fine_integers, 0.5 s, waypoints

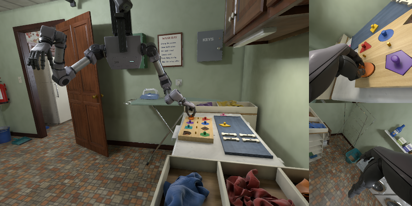R 486 -387 488, 0 0 -100, 100 0 0, 96, tips 15 -12 123, 26 105 124, 5 106 125, -16 106 122, -40 102 103. L 223 507 60, -15 11 -98, -4 -99 -10, 7, tips 16 -38 123, 22 -60 125, 5 -59 124, -12 -43 56, -28 -40 51. Base. Camera 1419 128 460, -97 7 -22, 8 100 -5
48645,-38651,48827,22204,22217,14,9600,1500,-1206,12306,2592,10543,12444,500,10633,12532,-1610,10619,12174,-3972,10202,10318,22338,50735,6030,-30261,467,2363,654,1568,-3789,12313,2163,-6021,12487,500,-5863,12449,-1176,-4263,5562,-2781,-4050,5109,0,0,0

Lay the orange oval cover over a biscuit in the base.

48648,-38642,48825,22199,22226,12,9600,1499,-1201,12307,2592,10539,12445,500,10631,12533,-1610,10615,12175,-3972,10200,10320,22743,50584,5474,-30723,563,902,0,1858,-6101,11325,2063,-4723,11987,500,-4703,11914,-1165,-4268,5554,-2740,-3977,5156,-3,7,1
